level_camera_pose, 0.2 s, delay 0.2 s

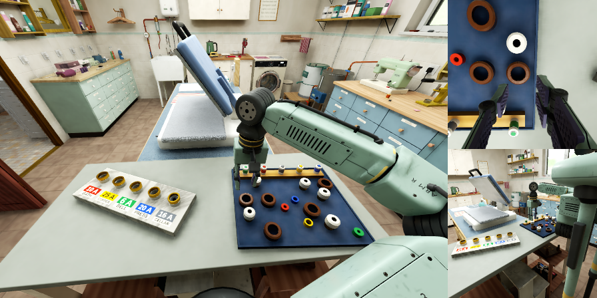R 69 386 345, -1 100 0, -100 0 -1, 39. Base. Camera 503, 0 60 80, 100 0 0
R517597336499600500400500499039 B500500500

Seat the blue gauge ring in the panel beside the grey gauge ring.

R543597337500600500400500499039
